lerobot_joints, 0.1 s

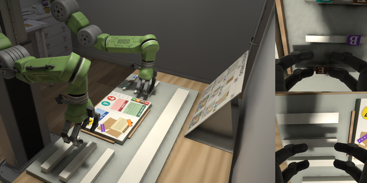R joints 6 4 47 57 127 139 30, 548 -246 103, 0 0 -100, -1 100 0, 47, tips 18 -31 131, 18 32 131, -18 32 130, -18 -31 131. L joints 4 19 18 62 137 123 44, 574 228 26, 0 0 -100, -1 100 0, 28, tips 19 22 131, 18 -22 131, -18 -22 131, -18 22 131. Torso joints 750. Base. Camera 946 -702 657, -35 77 -53, 90 43 5
{"right_j1.pos": 5.9, "right_j2.pos": 4.5, "right_j3.pos": 47.4, "right_j4.pos": 56.8, "right_j5.pos": 126.6, "right_j6.pos": 139.3, "right_j7.pos": 30.1, "right_grip.pos": 37, "right_thumb_x.pos": 18.1, "right_thumb_y.pos": -31.3, "right_thumb_z.pos": 131.1, "right_index_x.pos": 18.4, "right_index_y.pos": 31.6, "right_index_z.pos": 130.6, "right_middle_x.pos": -18.4, "right_middle_y.pos": 31.5, "right_middle_z.pos": 130.4, "right_ring_x.pos": -18.4, "right_ring_y.pos": -31.5, "right_ring_z.pos": 130.5, "left_j1.pos": 3.6, "left_j2.pos": 19.1, "left_j3.pos": 18.0, "left_j4.pos": 62.3, "left_j5.pos": 137.4, "left_j6.pos": 122.9, "left_j7.pos": 44.4, "left_grip.pos": 22, "left_thumb_x.pos": 18.6, "left_thumb_y.pos": 22.1, "left_thumb_z.pos": 130.7, "left_index_x.pos": 18.4, "left_index_y.pos": -21.5, "left_index_z.pos": 130.9, "left_middle_x.pos": -18.4, "left_middle_y.pos": -21.6, "left_middle_z.pos": 131.1, "left_ring_x.pos": -18.4, "left_ring_y.pos": 22.1, "left_ring_z.pos": 131.0, "t1.pos": 750.1, "forward.pos": 0.0, "left.pos": 0.0, "turn_left.pos": 0.0}

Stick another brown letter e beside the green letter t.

{"right_j1.pos": 5.9, "right_j2.pos": 4.5, "right_j3.pos": 47.3, "right_j4.pos": 56.7, "right_j5.pos": 126.6, "right_j6.pos": 139.3, "right_j7.pos": 30.1, "right_grip.pos": 38, "right_thumb_x.pos": 17.7, "right_thumb_y.pos": -31.3, "right_thumb_z.pos": 130.3, "right_index_x.pos": 18.4, "right_index_y.pos": 31.6, "right_index_z.pos": 130.7, "right_middle_x.pos": -18.4, "right_middle_y.pos": 31.3, "right_middle_z.pos": 130.3, "right_ring_x.pos": -18.4, "right_ring_y.pos": -31.2, "right_ring_z.pos": 130.4, "left_j1.pos": 3.6, "left_j2.pos": 19.1, "left_j3.pos": 18.0, "left_j4.pos": 62.3, "left_j5.pos": 137.4, "left_j6.pos": 122.9, "left_j7.pos": 44.4, "left_grip.pos": 15, "left_thumb_x.pos": 18.6, "left_thumb_y.pos": 17.1, "left_thumb_z.pos": 130.6, "left_index_x.pos": 18.4, "left_index_y.pos": -16.5, "left_index_z.pos": 130.9, "left_middle_x.pos": -18.4, "left_middle_y.pos": -15.6, "left_middle_z.pos": 131.1, "left_ring_x.pos": -18.4, "left_ring_y.pos": 16.1, "left_ring_z.pos": 131.0, "t1.pos": 750.1, "forward.pos": -0.2, "left.pos": 0.1, "turn_left.pos": 0.0}
